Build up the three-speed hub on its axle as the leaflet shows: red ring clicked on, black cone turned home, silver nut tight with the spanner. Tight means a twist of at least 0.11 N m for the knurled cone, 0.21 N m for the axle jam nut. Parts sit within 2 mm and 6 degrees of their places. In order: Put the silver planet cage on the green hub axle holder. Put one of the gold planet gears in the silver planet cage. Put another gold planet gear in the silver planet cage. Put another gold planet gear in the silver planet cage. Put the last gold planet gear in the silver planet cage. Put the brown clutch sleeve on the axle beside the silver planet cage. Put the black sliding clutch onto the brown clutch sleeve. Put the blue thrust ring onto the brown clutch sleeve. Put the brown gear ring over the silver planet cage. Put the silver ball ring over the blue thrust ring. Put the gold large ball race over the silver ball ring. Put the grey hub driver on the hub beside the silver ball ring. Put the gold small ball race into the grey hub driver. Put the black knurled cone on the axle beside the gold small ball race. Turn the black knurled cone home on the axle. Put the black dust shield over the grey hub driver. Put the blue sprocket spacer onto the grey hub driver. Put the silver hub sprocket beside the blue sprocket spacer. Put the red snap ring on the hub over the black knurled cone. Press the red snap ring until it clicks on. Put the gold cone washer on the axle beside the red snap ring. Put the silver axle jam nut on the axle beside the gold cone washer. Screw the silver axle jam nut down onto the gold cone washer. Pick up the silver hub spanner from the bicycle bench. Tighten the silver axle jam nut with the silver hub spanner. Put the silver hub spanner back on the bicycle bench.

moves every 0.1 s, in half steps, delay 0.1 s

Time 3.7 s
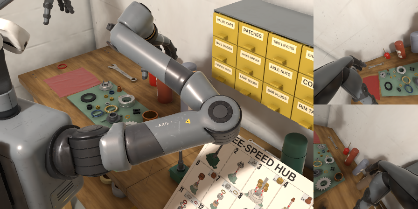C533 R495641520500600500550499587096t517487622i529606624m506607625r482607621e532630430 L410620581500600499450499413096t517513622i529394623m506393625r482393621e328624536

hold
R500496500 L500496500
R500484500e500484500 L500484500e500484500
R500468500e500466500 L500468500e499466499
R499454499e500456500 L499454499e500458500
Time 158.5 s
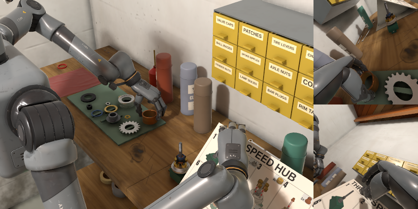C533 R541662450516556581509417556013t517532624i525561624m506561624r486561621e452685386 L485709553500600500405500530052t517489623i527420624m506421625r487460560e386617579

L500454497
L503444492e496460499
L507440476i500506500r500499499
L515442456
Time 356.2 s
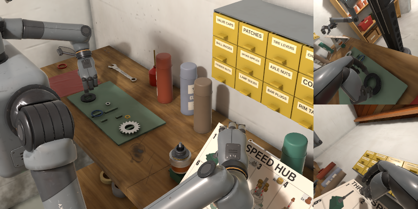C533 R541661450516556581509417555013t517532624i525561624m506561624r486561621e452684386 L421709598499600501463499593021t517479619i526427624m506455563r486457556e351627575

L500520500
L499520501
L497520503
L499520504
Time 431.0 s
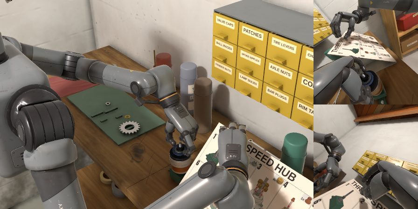C533 R541662450516556581509417555013t517532624i525561624m506561624r486561621e452684386 L510691480495599490429503571024t517480607i527424609m506456565r487458558e422653550

hold
L496500501
L496498501i499505499
hold
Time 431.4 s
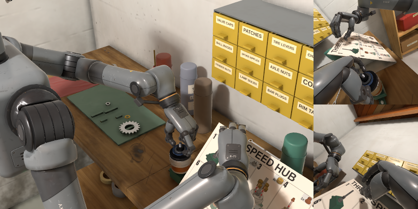C533 R541662450516556581509417555013t517532624i525561624m506561624r486561621e452684386 L510691479495599490429503571024t517480607i527424608m506456565r487458558e421653550

L496500501
hold
hold
hold
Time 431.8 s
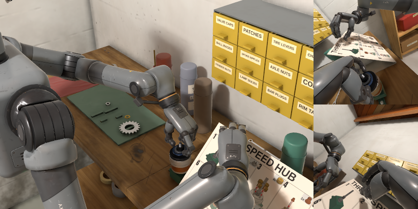C533 R541662450516556581509417555013t517532624i525561624m506561624r486561621e452684386 L510691479495599491429503571024t517480607i527424609m506456565r487458558e421653550

hold
hold
hold
hold
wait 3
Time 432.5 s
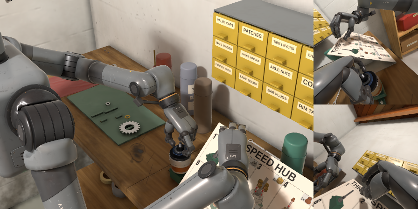C533 R541662450516556581509417555013t517532624i525561624m506561624r486561621e452684386 L510691479495599490429503571024t517480607i527425609m506456565r487458558e421653550

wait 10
Li500504499
hold
hold
hold
hold
Li500503499
hold
hold
hold
L500500500t500504501i500500501m500500501r500500501
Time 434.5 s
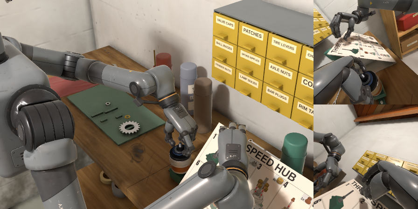C533 R541662450516556581509417555013t517532624i525561624m506561624r486561621e452684386 L510691479495599491429503571024t517480607i527425609m506456565r487458558e421653550

L501500499t500507503i500497504m500501505r500501504
L501498499i500496505m500500506r500501505
L503498497i500496502m500500506r500501506
Lm500500505r500501505
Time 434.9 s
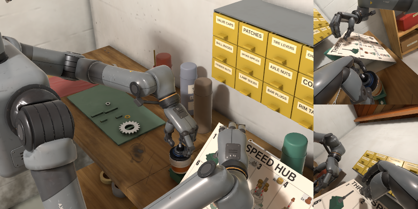C533 R541661450516556581509417556013t517532624i525561624m506561624r486561621e452684386 L510691479495599490429503571030t517486610i527422612m506457569r487459561e422653550

hold
Lr500500502
Lm500500501
Lr500500501
hold
